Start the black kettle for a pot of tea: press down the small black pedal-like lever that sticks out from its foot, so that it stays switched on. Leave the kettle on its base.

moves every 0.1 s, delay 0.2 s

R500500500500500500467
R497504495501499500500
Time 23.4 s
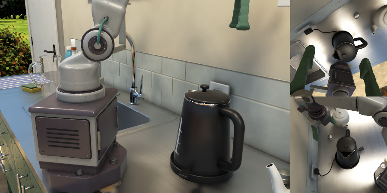C517 R560511428500600500483500401100

R492511488502499500460
R485519479503498499460
R480525470505497499460
R477528466506496499460
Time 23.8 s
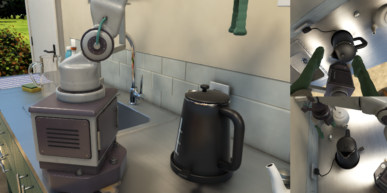C517 R557515425500600502485502401055

R477529465505496499469
R477530465505496500500
R478531466505497500500
R479533467505497500500
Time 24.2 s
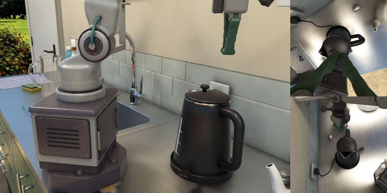C517 R548527410501599511490511401000

R479535469505496501500
R480537472505496502500
R480540476506496502500
R481542480506495502500
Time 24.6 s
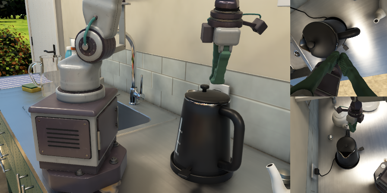C517 R540540398500598518495518402000

R482544484507495502500
R483547490507496503500
R484548495507496503500
R487545500506496502500
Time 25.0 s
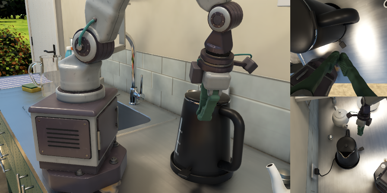C517 R531558389496596529500529404000

R490539504505497501500
R493530505504497501500
R495522505503498501500
R498513503
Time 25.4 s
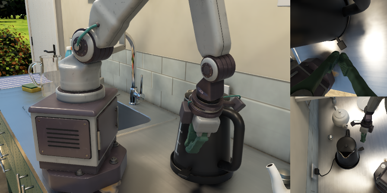C517 R525578389491592538504538408000

R499505501
hold
hold
R500501501
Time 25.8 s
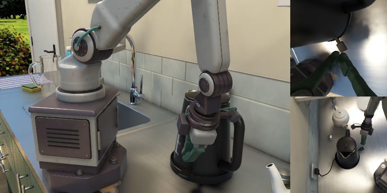C517 R524584390489591540506541409000

R497508506
R495516511
R495521511
R495521508
R497518504
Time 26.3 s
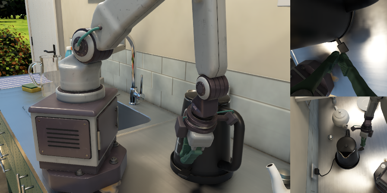C517 R523587392490591540506541409000

R499514501
R501510500
R501507500
R501504500
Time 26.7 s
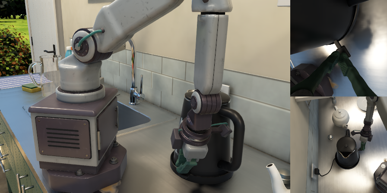C517 R521596395489591540505541409000

hold
hold
hold
R499489499
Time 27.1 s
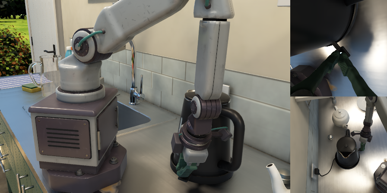C517 R522598395490591540506541409000

R499478497501500500520
R505470491502500498500
R510465484503500497540
R509460479502499498540
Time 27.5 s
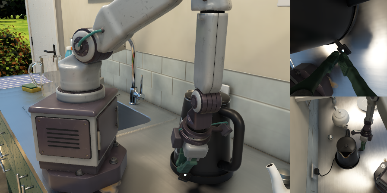C517 R522593394490591540506541409004

R504458476501499499540
R498461476500499500540
R494466478499500501526
R493473482498500502500
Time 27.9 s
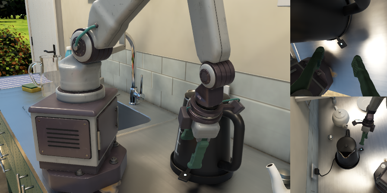C517 R525576386492590543508543410073

R494481487
R497491494499500502500
R499497498
R500500500
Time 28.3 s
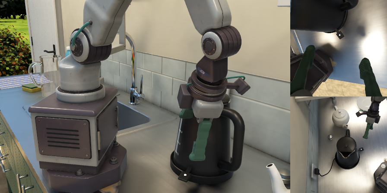C517 R522564378491591541508542409099

hold
hold
hold
hold
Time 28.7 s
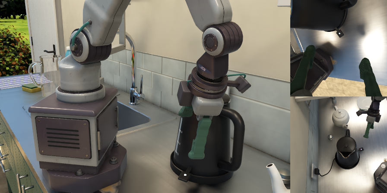C517 R522564377490591540507541409099

hold
hold
hold
hold
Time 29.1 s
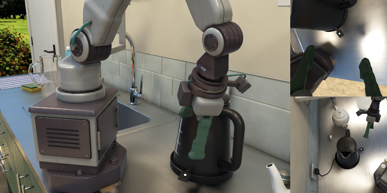C517 R522564377490591540507541409099

hold
hold
hold
hold
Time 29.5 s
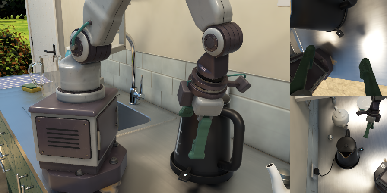C517 R522564377490591540507541409099

done
